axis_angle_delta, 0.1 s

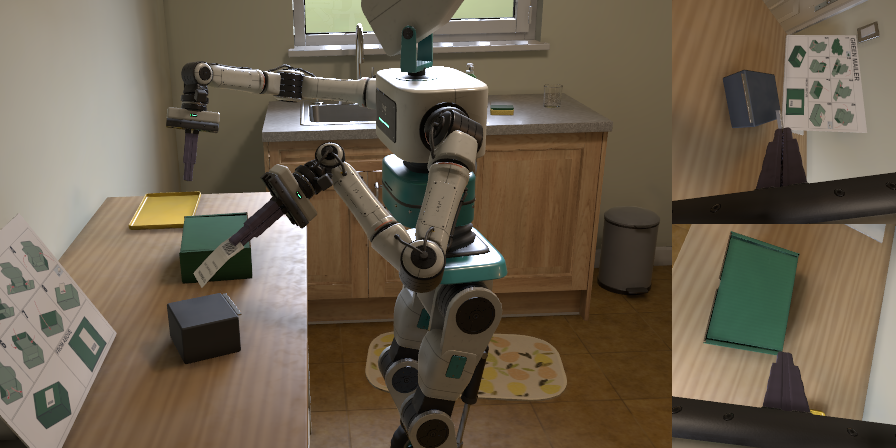R 624 -134 181, 17 32 -93, 98 0 17, 0. L 524 322 172, 80 35 -49, 49 11 87, 0. Base. Camera 562 1748 727, -15 -93 -35, -98 17 -2

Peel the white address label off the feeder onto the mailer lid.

right position: 0.0 0.0 0.0; rotation: 0.86 -0.49 0.14 0.1
left position: 1.9 -5.5 0.2; rotation: 0.00 0.00 -1.00 2.0
base: 0.0 0.0 0.0
